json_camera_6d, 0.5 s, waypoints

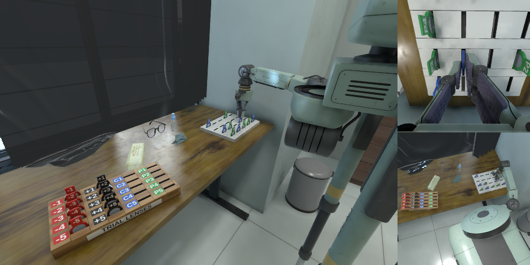R 250 -105 1091, -2 90 44, -78 -29 56, 8. Base. Camera 451, 2 -90 -44
{"arm": {"position": [0.250, -0.105, 1.091], "rotation": [-0.630, 0.330, -0.703, -0.776, -0.295, 0.558], "gripper": 0.008}, "base": [0.000, 0.000, 0.000]}

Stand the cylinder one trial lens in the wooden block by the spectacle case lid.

{"arm": {"position": [0.248, -0.133, 1.074], "rotation": [-0.631, 0.330, -0.702, -0.776, -0.295, 0.558], "gripper": 0.000}, "base": [0.000, 0.000, 0.000]}
